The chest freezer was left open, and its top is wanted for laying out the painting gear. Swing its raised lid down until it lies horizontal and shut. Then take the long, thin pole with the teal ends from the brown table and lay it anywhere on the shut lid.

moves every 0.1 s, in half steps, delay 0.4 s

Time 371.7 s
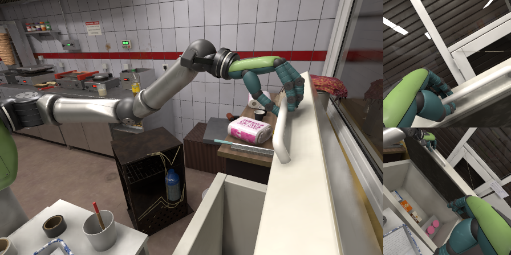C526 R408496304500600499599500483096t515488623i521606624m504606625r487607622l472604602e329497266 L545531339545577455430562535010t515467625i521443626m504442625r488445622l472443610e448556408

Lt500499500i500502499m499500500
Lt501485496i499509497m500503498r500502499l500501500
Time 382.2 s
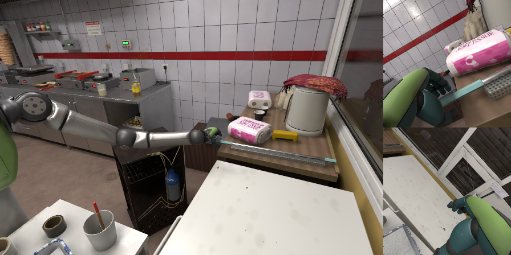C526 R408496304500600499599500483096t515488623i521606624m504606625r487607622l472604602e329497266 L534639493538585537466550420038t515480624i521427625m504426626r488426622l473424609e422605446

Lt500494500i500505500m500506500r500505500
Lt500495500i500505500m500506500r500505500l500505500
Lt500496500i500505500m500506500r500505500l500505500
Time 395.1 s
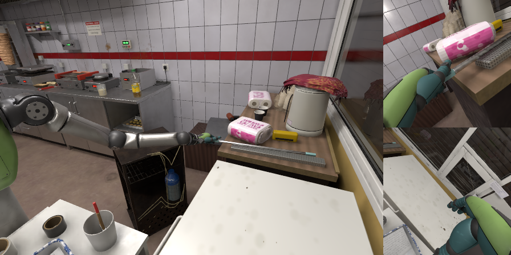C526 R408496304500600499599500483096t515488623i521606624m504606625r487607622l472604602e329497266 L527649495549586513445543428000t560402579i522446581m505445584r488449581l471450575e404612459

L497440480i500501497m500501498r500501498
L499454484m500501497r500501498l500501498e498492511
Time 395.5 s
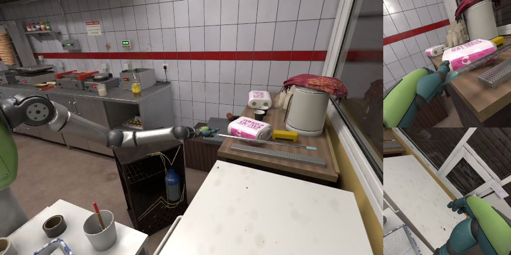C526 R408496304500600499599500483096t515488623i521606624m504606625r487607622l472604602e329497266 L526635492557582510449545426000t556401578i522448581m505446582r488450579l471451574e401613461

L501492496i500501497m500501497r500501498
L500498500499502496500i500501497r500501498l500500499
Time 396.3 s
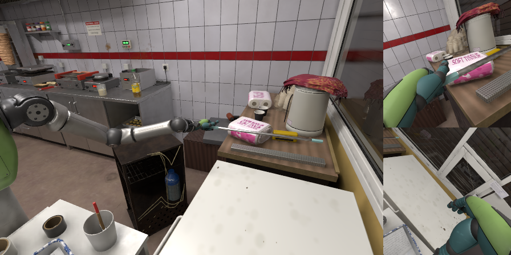C526 R408496305500600499599500483096t515488623i521606624m504606625r487607622l472604602e329497266 L526625489558581509449545427000t554400578i522451578m505448577r488452574l471452570e400611463

L496496440502526493500m500500499
L499496430502530493500r500500499
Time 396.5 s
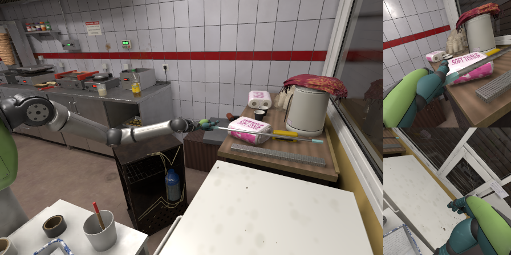C526 R408496304500600499599500483096t515488623i521606624m504606625r487607622l472604602e329497266 L526625488558581509449545427000t554400578i522451578m505449576r488452573l471452570e400612463

L502496421502532493500
L502498415504536492500e490488520
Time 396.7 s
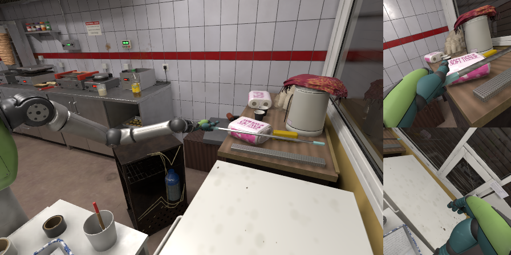C526 R408496304500600499599500483096t515488623i521606624m504606625r487607622l472604602e329497266 L526625484560580507446546430000t554400578i522452578m505449576r488452572l471452570e398613463

L504498414503536490500m500500499
L506500413501536491500
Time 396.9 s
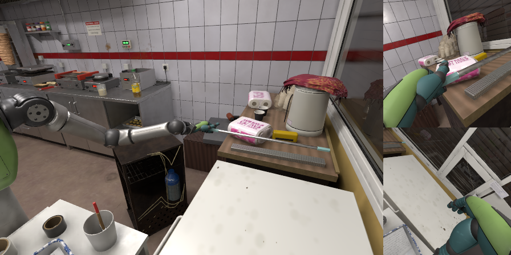C526 R408496304500600499599500483096t515488623i521606624m504606625r487607622l472604602e329497266 L526624477562578501440549436000t554400578i522452578m505449576r488452572l471452570e396613465

L508500413502536493500i500500499
L507502417502536493500
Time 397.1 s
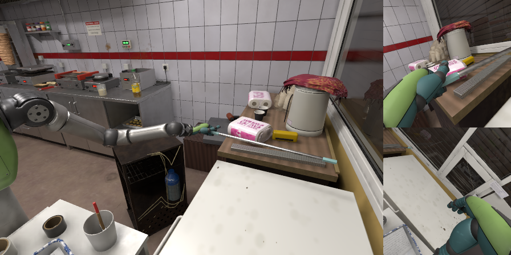C526 R408496304500600499599500483096t515488623i521606624m504606625r487607622l472604602e329497266 L526624467563577495434551445000t554400578i522452578m505449576r488452571l471452570e394612466

L509504416501536491500
L511504416501536491500t501500500
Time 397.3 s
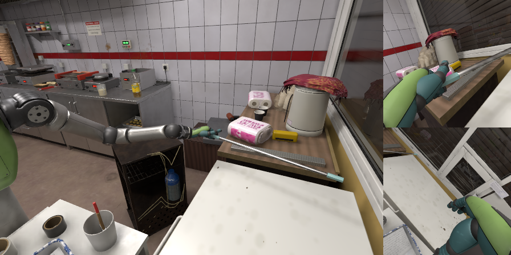C526 R408496305500600499599500483096t515488623i521606624m504606625r487607622l472604602e329497266 L527624457565575487428554455000t554400578i522452578m505449576r488452571l471452570e394611468

L511504416502536493500
L511506416502536493500
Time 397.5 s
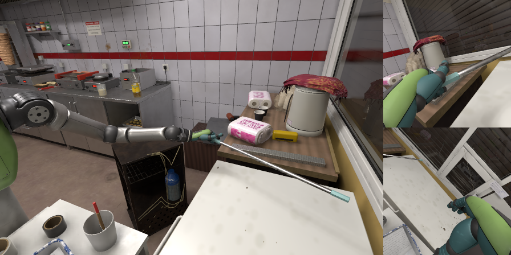C526 R408496304500600499599500483096t515488623i521606624m504606625r487607622l472604602e329497266 L528624447564574480424556466000t554400578i522452578m505449576r488452571l471452570e396608470

L511508416502536493500
L513510415502536493500
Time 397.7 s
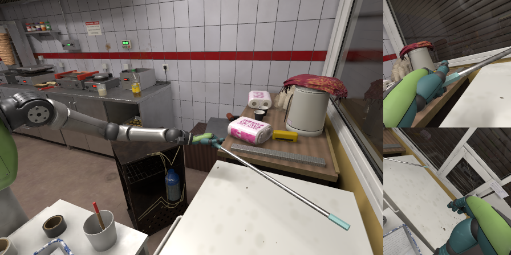C526 R408496304500600499599500483096t515488623i521606624m504606625r487607622l472604602e329497266 L529624438563573472422559478000t554400578i522452578m505449576r488452571l471452570e399605471

L513512415502536493500t501500501
L514514417502536493500
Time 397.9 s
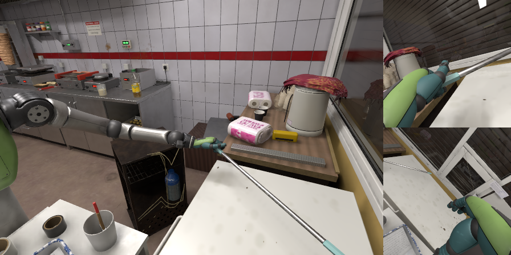C526 R408496304500600499599500483096t515488623i521606624m504606625r487607622l472604602e329497266 L530625428560572465421561490000t555400578i522453578m505449576r488452571l471452570e404600471

L512516418502534493500
L512522420502534493500
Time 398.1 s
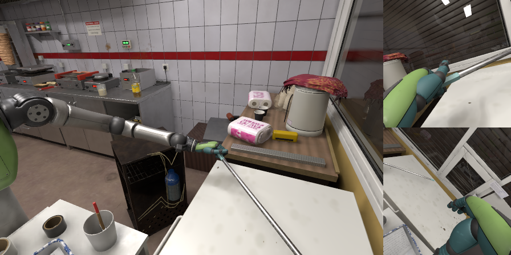C526 R408496304500600499599500483096t515488623i521606624m504606625r487607622l472604602e329497266 L531626418557571458422563501000t555400578i522453578m505449576r488452571l471452570e410595470

L511528422502534493500
L509536433502528495500
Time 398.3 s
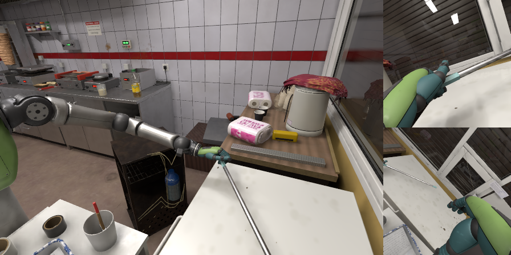C526 R408496304500600499599500483096t515488623i521606624m504606625r487607622l472604602e329497266 L533628408552570451425565513000t556400578i522453578m505449576r488452571l471452570e416591467

L503546448503520497500
L502548468508510497500
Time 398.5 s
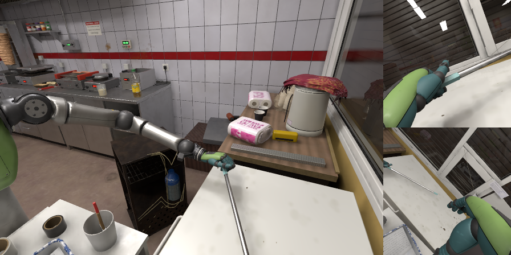C526 R408496305500600499599500483096t515488623i521606624m504606625r487607622l472604602e329497266 L534630399548569446429567523000t557400579i522453578m505449576r488452571l471452570e423589461

L500542487510504499500
L499534498510500499500
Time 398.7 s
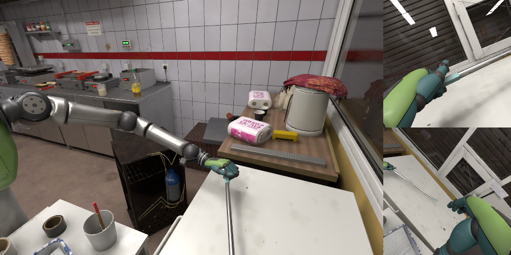C526 R408496304500600499599500483096t515488623i521606624m504606625r487607622l472604602e329497266 L535633391542569441434568532000t557400579i522453578m505449576r488452571l471452570e428590454

L499528498508500497500
L500528500508500499500
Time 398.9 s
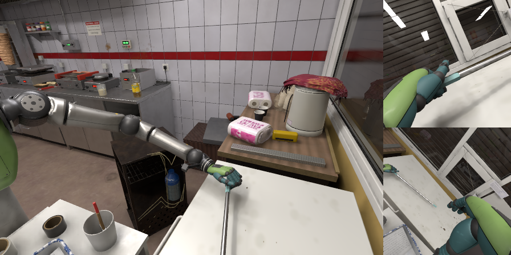C526 R408496304500600499599500483096t515488623i521606624m504606625r487607622l472604602e329497266 L535639386540570440438568538000t557400579i522453578m505449576r488452571l471452570e430592448

L500530500508500499500
L499530498510498499500
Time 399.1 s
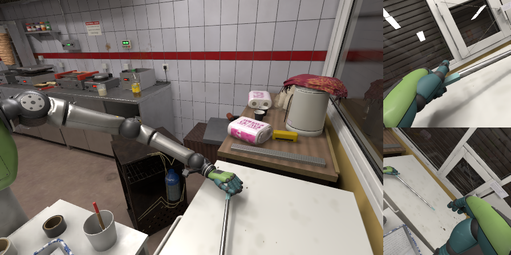C526 R408496304500600499599500483096t515488623i521606624m504606625r487607622l472604602e329497266 L535643385540572443438567542000t557400579i522453578m505449576r488452571l471452570e430593446

L499530498510498499500t501501500
L499522498508500499500
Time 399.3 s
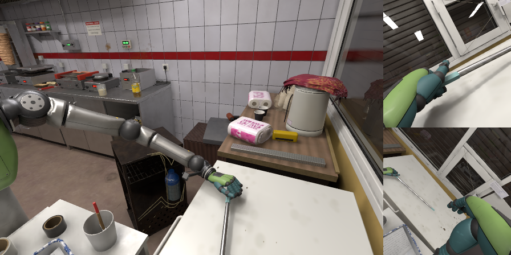C526 R408496304500600499599500483096t515488623i521606624m504606625r487607622l472604602e329497266 L536646385540573445439566544000t557400579i522452577m505449575r488452571l471452570e430594444

L500508500
L499502503502500499500t501501500
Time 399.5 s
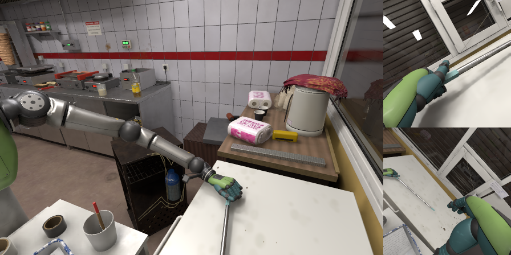C526 R408496304500600499599500483096t515488623i521606624m504606625r487607622l472604602e329497266 L536650385541575448439565546000t557400579i522452577m505449575r488452571l471452570e430595443

hold
Lt501500500
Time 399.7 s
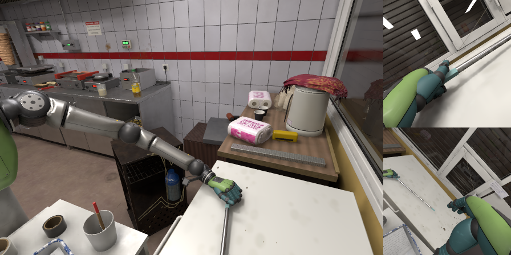C526 R408496304500600499599500483096t515488623i521606624m504606625r487607622l472604602e329497266 L535653385541577451439563548000t557401579i522452577m505449575r488452571l471452570e430596441

Lt502500500i500498505m500499505r500499505l500499503
Lt504501501i500487518m500493520r500494519l499493511
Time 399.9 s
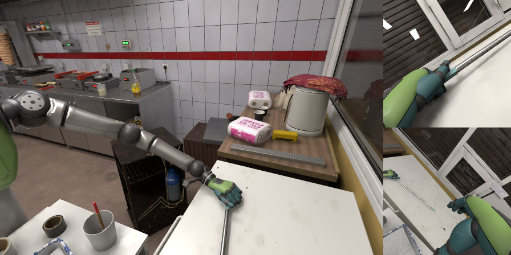C526 R408496304500600499599500483096t515488623i521606624m504606625r487607622l472604602e329497266 L535653385541577452439563549000t557401579i522452577m505449575r488452571l471452570e430596442

Lt505502501i501477524m500476532r499477530l498483519
Lt504502501i501476519m500468530r499475526l498483516
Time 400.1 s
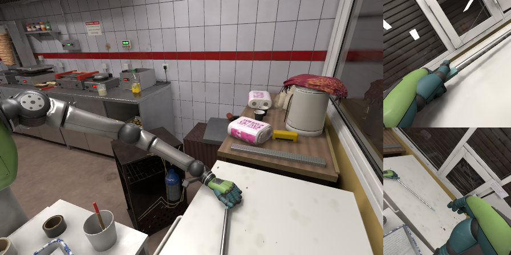C526 R408496304500600499599500483096t515488623i521606624m504606625r487607622l472604602e329497266 L535654385541577452439563549000t558402578i522452577m505449575r488452571l471452570e430596442

Li501474512m500469518r499477516
Li501482506m500478508r500486507l499494503
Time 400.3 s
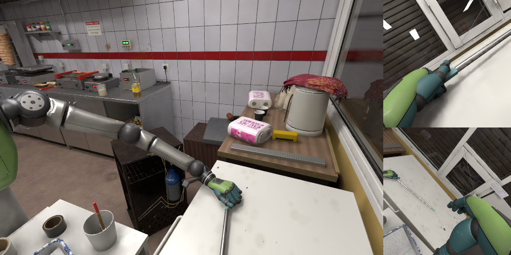C526 R408496304500600499599500483096t515488623i521606624m504606625r487607622l472604602e329497266 L535654385541577452439563549000t559402579i522451580m505449577r488452574l471451572e430596442

Lt501501500i500492502m500491502r500486505
Li500501499m500502500r499488504
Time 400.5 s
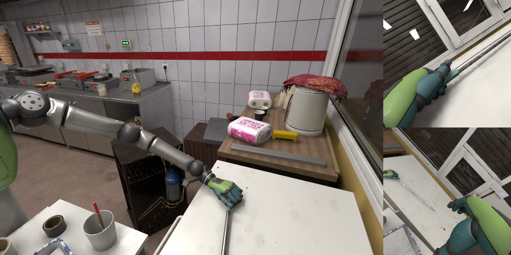C526 R408495304500600499599500483096t515488623i521606624m504606625r487607622l472604602e329497266 L535653385542577452440563549000t563403579i522437598m505436600r488440595l470441586e430596442

L499488498m500506499l500499500
L500468500r500503499
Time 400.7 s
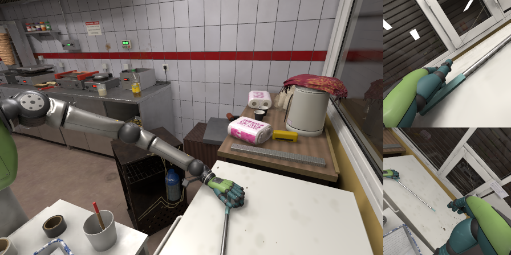C526 R408496304500600499599500483096t515488623i521606624m504606625r487607622l472604602e329497266 L535653385542577452439563549000t564404580i523422605m505416611r487426603l469434590e430596442

L498450505r500508498
L494438506
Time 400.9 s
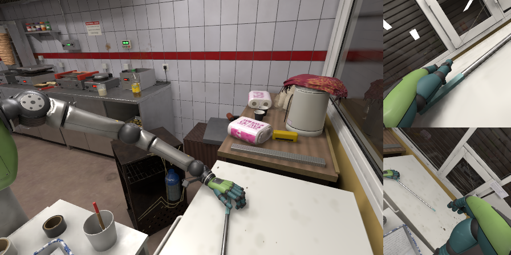C526 R408496304500600499599500483096t515488623i521606624m504606625r487607622l472604602e329497266 L535654385542577452439563549000t564404580i523417606m505410612r487418607l468432591e430596442

L487428513r500504499
L479420520
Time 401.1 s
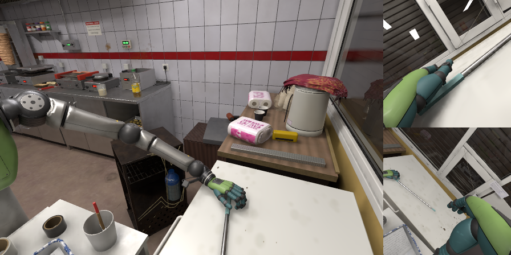C526 R408496304500600499599500483096t515488623i521606624m504606625r487607622l472604602e329497266 L535652385541577452439563549000t564404580i523419605m505415612r486413608l468432591e430594444

L471418527
L465422533
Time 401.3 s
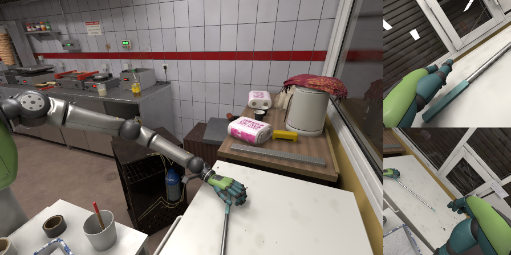C526 R408496304500600499599500483096t515488623i521606624m504606625r487607622l472604602e329497266 L535646386542577452439563549000t564404580i523419605m505416611r487419606l468431591e430590450

L459430540
L454438545
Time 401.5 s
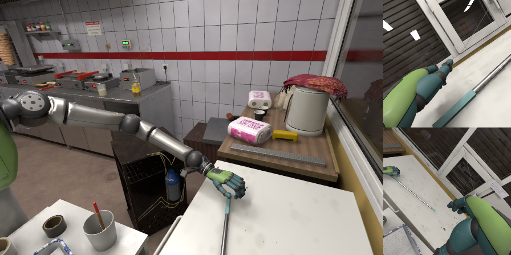C526 R408496304500600499599500483096t515488623i521606624m504606625r487607622l472604602e329497266 L533637387541577452439563549000t564404580i523419605m505416611r486421606l468431591e428584457

L456448543
L460460537498500501500
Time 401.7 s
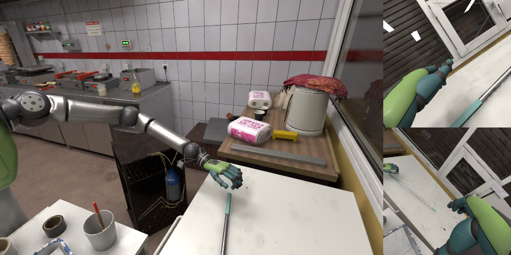C526 R408496304500600499599500483096t515488623i521606624m504606625r487607622l472604602e329497266 L530628390542577452439563549000t564405580i523419605m505416611r487421606l468431591e426578465

L466470531
L474480524
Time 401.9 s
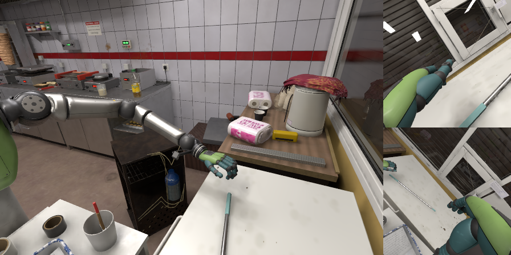C526 R408496304500600499599500483096t515488623i521606624m504606625r487607622l472604602e329497266 L525621395542577452439563549000t564405580i523419605m505416611r487421606l468431591e422571472

L484488514
hold
